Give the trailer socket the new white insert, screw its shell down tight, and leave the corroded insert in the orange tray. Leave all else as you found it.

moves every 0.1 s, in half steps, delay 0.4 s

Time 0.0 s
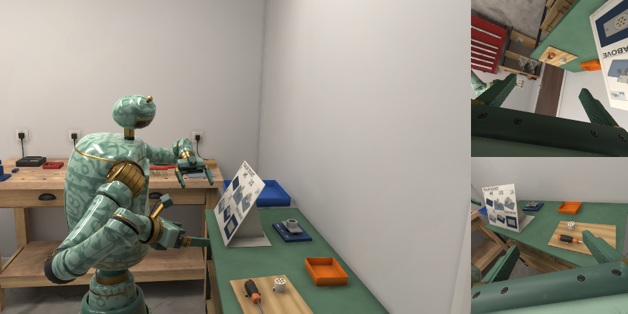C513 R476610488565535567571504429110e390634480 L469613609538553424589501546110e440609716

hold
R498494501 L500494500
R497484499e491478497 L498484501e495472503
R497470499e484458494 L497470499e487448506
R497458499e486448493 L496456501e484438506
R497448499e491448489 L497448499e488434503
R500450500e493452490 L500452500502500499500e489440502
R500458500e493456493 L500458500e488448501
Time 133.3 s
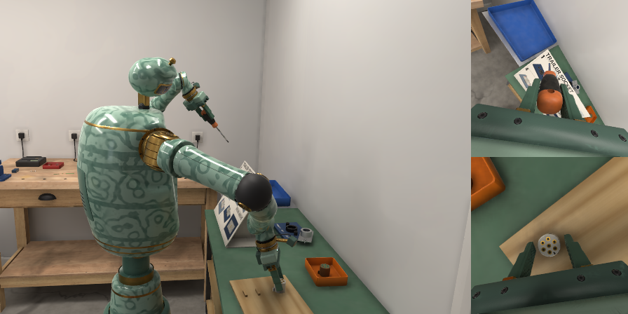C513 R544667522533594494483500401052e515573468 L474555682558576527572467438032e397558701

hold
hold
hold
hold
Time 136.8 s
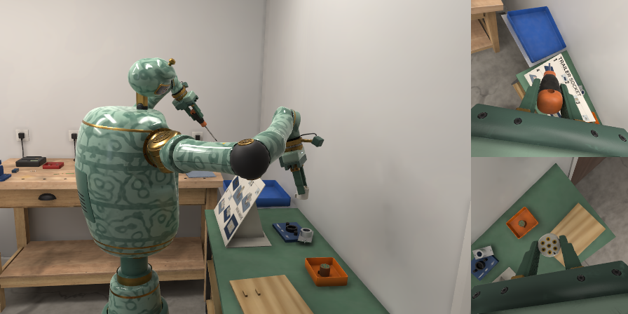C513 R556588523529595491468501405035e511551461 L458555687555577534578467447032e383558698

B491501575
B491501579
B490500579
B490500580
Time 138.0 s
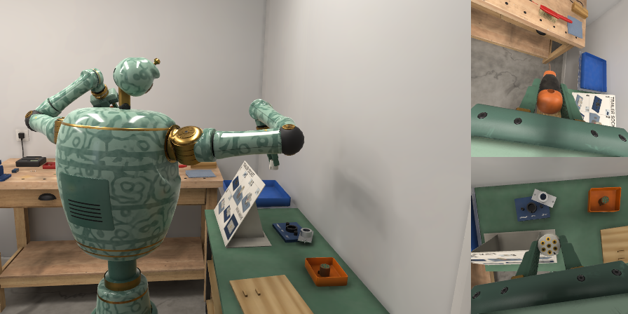C513 R543588608529595510531501405035e545551534 L366555680524576560594467505032e298558640

B495500536
B497500528
B498501519
B499501509
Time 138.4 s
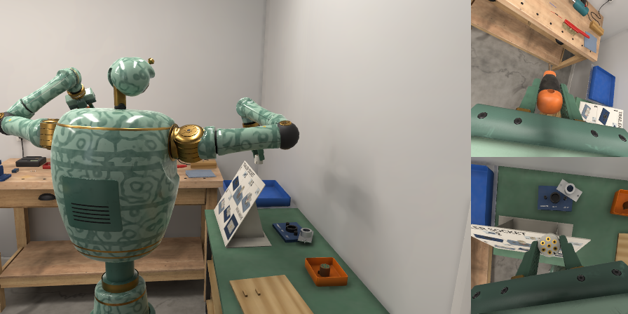C513 R528588631526595516550501413035e545551557 L340555665511576564591467524032e283558616

hold
hold
R506500499
R516502503500504500500
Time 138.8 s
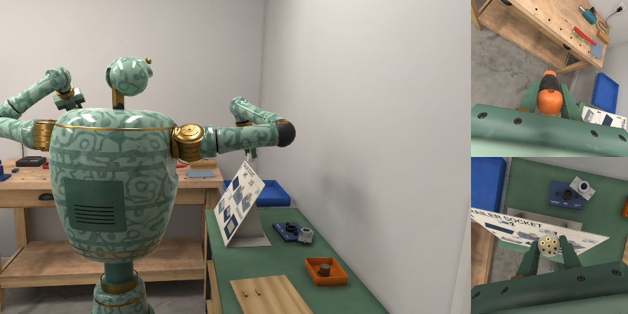C513 R521588639525595518556501417035e544551568 L332555659506576564589467531032e277558603

R535504508500510500500
R564518513500520500500
R584534516500528500500
R592554517500530500500
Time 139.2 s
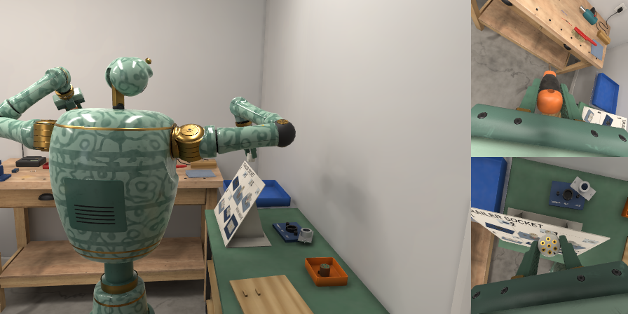C513 R522588639525595518556501417035e544551568 L332555659506576564589467531032e277558602

R590572516498532499500
R579586510500532497500
R572594503501532496500
R567600497501532496500
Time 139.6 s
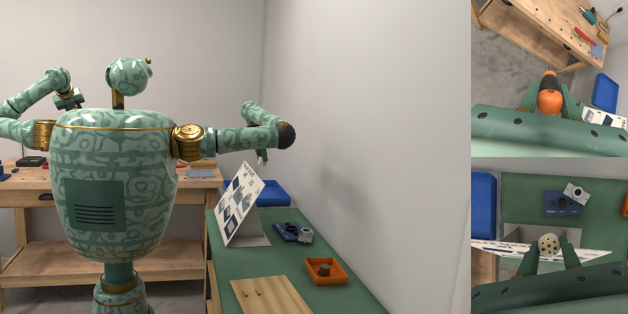C513 R537594643526596513541501409035e544553567 L332555659506576564589467531032e277558602

R559604493502530497500
R554606490502530497500e497514520
R551608484501532496500
R544604484502530494500
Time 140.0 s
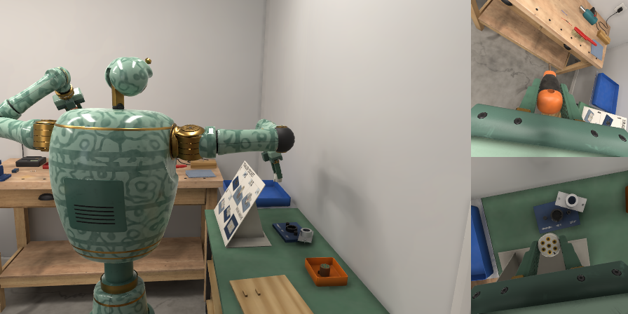C513 R554613645530595504517499402035e544557570 L332555659506576564589467531032e277558602

R534604483502526494500
R524592486501520496500
R513574490501512498500
R504550495501506498500
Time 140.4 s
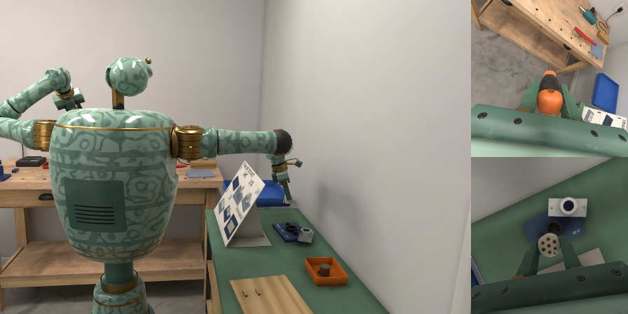C513 R566637643532595497493499400035e542561575 L332555659506576564589467531032e277558602

R498530499
R498512499
hold
hold
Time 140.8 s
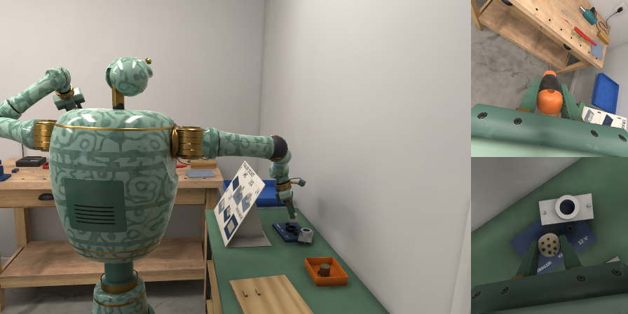C513 R571656640533594493480500402035e540567582 L332555659506576564589467531032e277558602

hold
hold
hold
R499500502
hold
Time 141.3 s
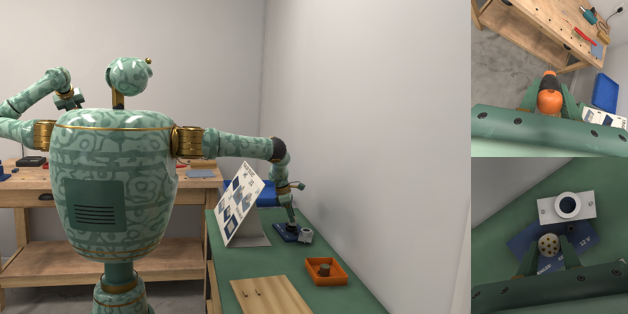C513 R571659640534594493479500402035e539569584 L332555659506576564589467531032e277558602

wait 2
R498500499
R498506499
R498510499
R498510499
R498508499
